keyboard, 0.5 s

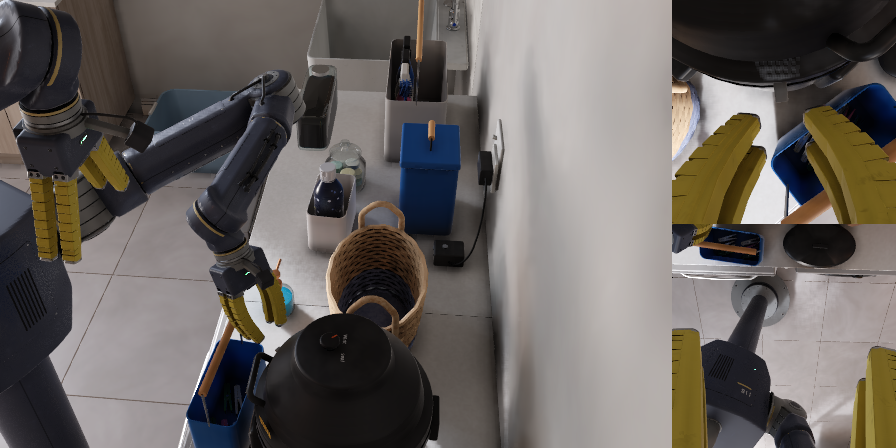R -319 592 683, 0 100 0, -18 0 -98, 110. L -150 1025 877, 29 91 -28, -69 0 -72, 32. Camera 1282, -1 66 75, 100 2 0

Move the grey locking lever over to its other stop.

L> d12 f37 s12 x2
